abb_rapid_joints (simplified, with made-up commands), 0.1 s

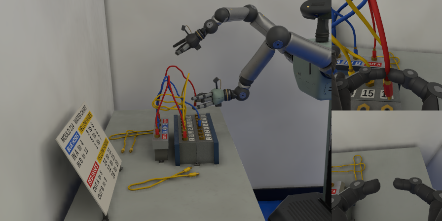R joints 138 30 -122 88 -60 -9 -117, 757 -235 381, 81 -12 -57, -15 -99 1, 17, tips 0 -18 129, 23 103 129, 0 17 131, -23 101 131. L joints 121 4 -142 107 -33 -68 -93, 715 23 194, 99 -15 -8, -15 -99 0, 0, tips 0 11 129, 23 -77 146, 0 -8 131, -23 -77 146. Torso joints 621. Base. Camera 1072 1871 726, -11 -95 -30, -99 13 -5
T_ROB_R: MoveAbsJ [137.6,30.3,-121.8,88.5,-60.5,-9.3,-116.5], v10, fine, tool0;
T_ROB_R: g_MoveTo 17.5;
T_ROB_R: Set_thumb [0.0,-18.4,128.8];
T_ROB_R: Set_index [23.0,102.6,129.0];
T_ROB_R: Set_middle [0.0,16.8,130.7];
T_ROB_R: Set_ring [-23.0,101.1,130.6];
T_ROB_L: MoveAbsJ [121.4,3.5,-141.9,107.2,-32.7,-68.2,-92.6], v10, fine, tool0;
T_ROB_L: g_MoveTo 0.5;
T_ROB_L: Set_thumb [0.0,10.5,128.8];
T_ROB_L: Set_index [23.0,-77.1,145.6];
T_ROB_L: Set_middle [0.0,-7.7,131.1];
T_ROB_L: Set_ring [-23.0,-76.8,145.7];
Set_torso [620.8];
Set_base [0.0,0.0,0.0];

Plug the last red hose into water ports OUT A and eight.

T_ROB_R: g_MoveTo 17.8;
T_ROB_R: Set_thumb [0.0,-18.7,129.1];
T_ROB_R: Set_index [23.0,102.8,128.8];
T_ROB_R: Set_middle [0.0,16.9,130.6];
T_ROB_R: Set_ring [-23.0,102.9,128.7];
T_ROB_L: MoveAbsJ [121.4,3.6,-142.0,107.2,-32.7,-68.2,-92.6], v10, fine, tool0;
T_ROB_L: g_MoveTo 0.0;
T_ROB_L: Set_thumb [0.0,2.2,123.6];
T_ROB_L: Set_index [23.0,-77.0,145.6];
T_ROB_L: Set_middle [0.0,6.6,121.8];
T_ROB_L: Set_ring [-23.0,-77.1,145.6];
